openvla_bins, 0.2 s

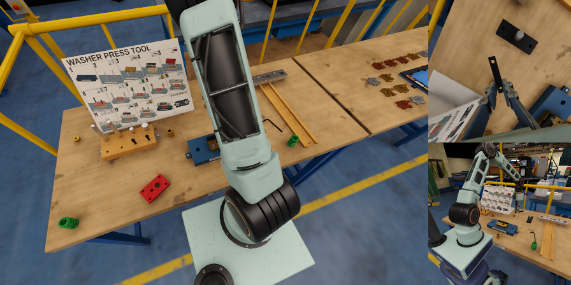R -3 -219 777, 0 53 85, 92 33 -21, 16. Base. Camera 624, 0 -53 -85

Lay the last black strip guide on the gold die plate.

128 128 128 128 128 128 16 116 135 128
